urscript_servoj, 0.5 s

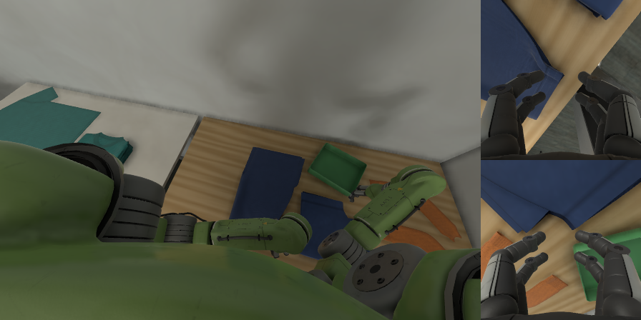R joints 38 -22 69 60 128 137 39, 387 -437 110, 0 0 -100, 63 78 0, 42, tips 18 -29 147, 18 29 147, -18 29 147, -18 -29 147. L joints -75 -43 74 76 52 -137 156, 160 -99 106, 0 0 -100, -87 -49 0, 48, tips 18 32 147, 18 -32 147, -18 -32 147, -18 31 146. Torso joints 745. Base. Camera 95 14 793, 46 13 -88, 26 -97 0
servoj([0.6590, -0.3760, 1.1981, 1.0489, 2.2366, 2.3902, 0.6839]) # right
rq_move(171) # right
set_thumb([0.018, -0.029, 0.147]) # right
set_index([0.018, 0.029, 0.147]) # right
set_middle([-0.018, 0.029, 0.147]) # right
set_ring([-0.018, -0.029, 0.147]) # right
servoj([-1.3091, -0.7504, 1.2984, 1.3193, 0.9013, -2.3859, 2.7252]) # left
rq_move(159) # left
set_thumb([0.018, 0.032, 0.147]) # left
set_index([0.018, -0.032, 0.147]) # left
set_middle([-0.018, -0.032, 0.147]) # left
set_ring([-0.018, 0.031, 0.146]) # left
set_torso([0.745])
set_base([0.000, 0.000, 0.0000])

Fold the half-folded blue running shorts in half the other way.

servoj([0.5099, -0.5719, 1.2670, 1.1860, 2.2209, 2.4078, 0.5891]) # right
rq_move(157) # right
set_thumb([0.018, -0.032, 0.147]) # right
set_index([0.018, 0.032, 0.147]) # right
set_middle([-0.018, 0.032, 0.147]) # right
set_ring([-0.018, -0.032, 0.147]) # right
servoj([-1.2239, -0.8763, 1.2816, 1.4598, 0.8935, -2.3829, 2.5730]) # left
rq_move(157) # left
set_thumb([0.019, 0.031, 0.147]) # left
set_middle([-0.018, -0.033, 0.147]) # left
set_ring([-0.018, 0.031, 0.147]) # left
set_base([0.000, 0.000, -0.0002])
